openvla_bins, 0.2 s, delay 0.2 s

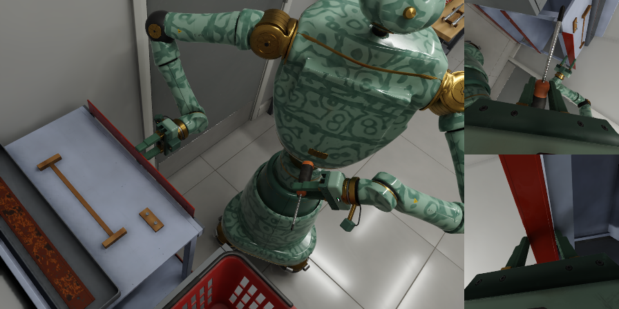R -263 -2 1051, -69 53 -50, -16 56 81, 52. L 177 94 952, -82 4 56, -47 -60 -65, 26. Base. Camera 1838, 14 -57 -81

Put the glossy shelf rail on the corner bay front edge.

127 129 129 127 129 127 96 128 128 128 128 128 128 0 128 128 128
